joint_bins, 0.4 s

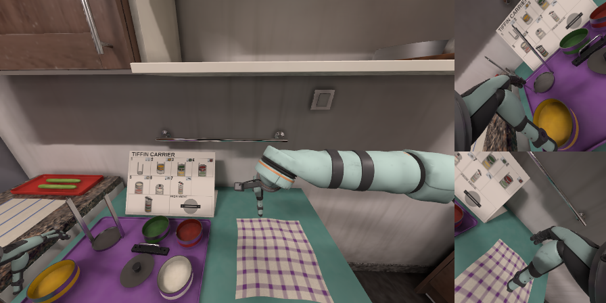R joints 107 54 -81 110 -139 94 -125, 526 -71 246, 0 0 -100, 100 0 0, 81, tips 13 -10 103, 18 89 104, 3 90 105. L joints -31 80 33 110 92 -53 27, 397 521 123, 7 -5 -100, -100 -6 -7, 81, tips 13 25 95, 18 -103 96, 4 -104 97. Torso joints 222. Base. Camera 169 6 578, 90 4 -43, 4 -100 0

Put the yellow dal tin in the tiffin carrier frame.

128 128 128 128 128 128 128 255 128 128 128 128 128 128 128 128 128 134 135 112 116 143 128 96 255 128 128 128 128 128 128 128 128 128 128 128 128 128
